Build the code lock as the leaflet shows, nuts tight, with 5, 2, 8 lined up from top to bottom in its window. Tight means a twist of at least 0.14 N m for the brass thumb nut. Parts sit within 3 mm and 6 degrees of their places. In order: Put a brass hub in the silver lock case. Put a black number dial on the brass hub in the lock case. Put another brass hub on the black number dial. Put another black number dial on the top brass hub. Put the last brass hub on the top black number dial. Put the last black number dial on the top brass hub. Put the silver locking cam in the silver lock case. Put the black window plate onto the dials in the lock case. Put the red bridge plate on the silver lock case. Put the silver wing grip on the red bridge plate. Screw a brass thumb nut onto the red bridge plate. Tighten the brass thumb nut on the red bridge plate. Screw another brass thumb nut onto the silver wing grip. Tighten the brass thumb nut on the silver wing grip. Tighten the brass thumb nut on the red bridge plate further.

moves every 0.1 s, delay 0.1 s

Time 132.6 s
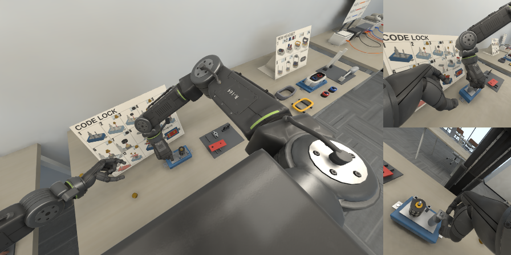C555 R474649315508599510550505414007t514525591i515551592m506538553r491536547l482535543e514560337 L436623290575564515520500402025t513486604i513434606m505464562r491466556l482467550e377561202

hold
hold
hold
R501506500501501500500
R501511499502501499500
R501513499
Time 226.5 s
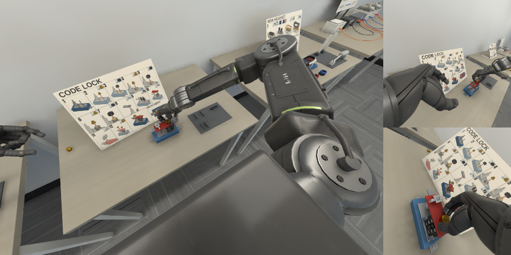C555 R469630351500600500408500539024t513521604i520558605m505557605r492534555l482533550e557549341 L395580295575564515520500402025t513486604i513434606m505464562r491466556l482467550e379539193

R502501502500511500500t500505500i500496500m500496500
R502501502500511500500i500496500m500496500
Rt500504500i500496500m500496500
Rt499500500i500496500m500495500
Ri500496500m500501500
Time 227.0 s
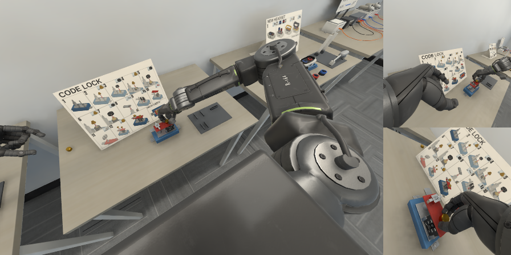C555 R470630352500600500412500548017t513524605i520553605m505554605r492534555l482533550e557552341 L395580295575564515520500402025t513486604i513434606m505464562r491466556l482467550e378539193

Rt500502499i500499500m500499499
Rt501513497i499496499m500495498r500500499
R502500499500504500500t501519494i499494498m500491497r500500497l500500498
R501500499500511500500t501517495m500493498
R501500500500518500500t501518494i499493497m499492496l501500498
R501499500500522500500t501520493i498491497m499490496r500500498l501500498e493507501
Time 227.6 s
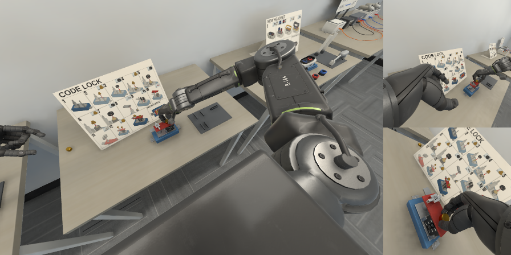C555 R470630352500600500416500554014t513526604i520551605m506553605r492534553l482533548e557553341 L395580295575564515520500402025t513486604i513434606m505464562r491466556l482467550e378539193

R501499500501523500500r500500498
R501499500501523500500t503519493r500500498l500500498
R501499501501522500500t504521492i499492497m500489495r500500498l500500498
R502499501500521500500t505520493i499493497r500500498
R501499501500520500500t505522492i499491497m499488495r500500498l500500498
